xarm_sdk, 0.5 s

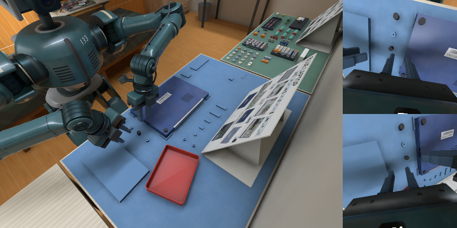R 442 -69 82, -1 42 -91, -2 91 42, 30. L 428 41 75, 0 -18 -98, 0 98 -18, 30. Base. Camera 805 -214 594, -44 48 -76, 76 65 -3
right.set_servo_cartesian([442.0, -68.7, 82.4, 155.1, 0.0, -178.8])
right.set_gripper_position(235)
left.set_servo_cartesian([428.1, 41.0, 75.4, -169.4, 0.1, -179.8])
left.set_gripper_position(229)
base.move(0.0, 0.0, 0.0)

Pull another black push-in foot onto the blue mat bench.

right.set_servo_cartesian([499.9, 34.8, 73.9, 173.3, 0.3, -178.7])
left.set_servo_cartesian([425.2, 143.6, 75.5, -151.5, 0.0, -179.5])
base.move(0.1, 0.0, 0.0)
